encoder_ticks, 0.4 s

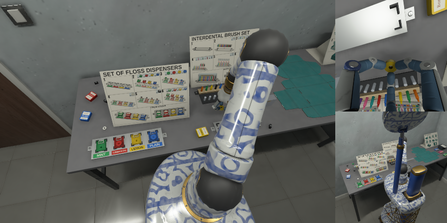R joints 30 45 -1 102 1 32 -77, 468 -240 56, 1 -1 -100, 70 72 0, 22, tips 0 -21 132, 16 9 133, -16 9 133. Torso joints 570. Base. Head -10 57. Camera 9 138 801, 54 -10 -83, -17 -98 0
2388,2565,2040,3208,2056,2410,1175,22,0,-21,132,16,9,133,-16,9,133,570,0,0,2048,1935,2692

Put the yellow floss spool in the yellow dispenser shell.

2241,2459,2041,3414,2051,2318,1287,7,0,-17,131,10,6,129,-11,7,130,570,0,0,2048,1935,2692
